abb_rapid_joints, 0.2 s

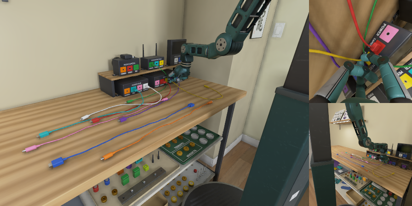R joints -2 18 68 1 -83 -13, 584 40 34, 67 18 -72, 69 18 70, 16, tips 0 30 106, 8 5 149, -8 5 149. Torso joints 816. Base. Camera -311 623 370, 81 -41 -42, -45 -89 1
MoveAbsJ [-1.6,18.4,68.4,1.1,-82.9,-13.3], vmax, fine, tool0;
g_MoveTo 15.6;
Set_thumb [0.0,29.7,106.3];
Set_index [8.3,4.8,149.2];
Set_middle [-7.9,4.5,149.1];
Set_torso [815.7];
Set_base [0.0,0.0,0.0];

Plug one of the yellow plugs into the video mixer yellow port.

MoveAbsJ [-2.2,22.7,61.8,1.1,-79.6,-12.8], vmax, fine, tool0;
g_MoveTo 18.8;
Set_thumb [0.0,29.6,106.7];
Set_index [-10.1,-5.9,136.5];
Set_middle [10.4,-6.0,136.3];
Set_base [-0.4,0.0,0.0];
